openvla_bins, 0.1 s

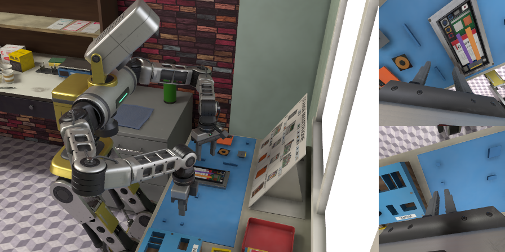R -20 266 1320, -2 85 53, 25 -51 82, 14. L 63 112 1612, -2 85 53, -85 26 -46, 54. Base. Camera 994, 2 -85 -53

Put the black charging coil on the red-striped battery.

128 128 128 128 128 128 32 137 124 136 128 150 142 124 128 128 128
